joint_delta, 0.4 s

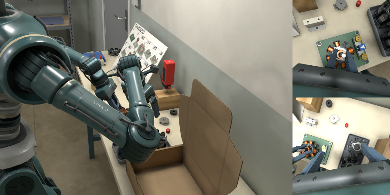R joints 46 50 -53 129 -127 93 49, 417 -178 149, 36 10 -93, 26 -97 0, 110. L joints 54 29 -83 115 -142 71 41, 403 -9 62, 35 -35 -87, -71 -71 0, 24. Torso joints 474. Base. Camera -123 -945 720, 51 71 -49, 82 -57 3

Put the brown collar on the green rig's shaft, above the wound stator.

R500500500499500499499500 L494499496491495491497489 B500500500
